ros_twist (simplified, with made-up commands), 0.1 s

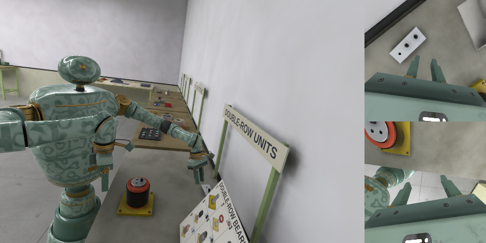R 423 -143 241, 0 0 -100, 84 -54 0, 75. L 611 295 99, 33 -7 -94, -21 -98 0, 30. Base. Camera 912 -508 667, -47 83 -29, 84 52 13

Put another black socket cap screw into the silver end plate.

right_twist: {linear: {x: 0.000, y: 0.000, z: 0.000}, angular: {x: 0.00, y: 0.00, z: 0.00}}
right_gripper: {position: 0.075}
left_twist: {linear: {x: 0.121, y: 0.152, z: -0.053}, angular: {x: 0.00, y: 0.00, z: 0.00}}
left_gripper: {position: 0.030}
cmd_vel: {linear: {x: 0.000, y: 0.000}, angular: {z: 0.00}}
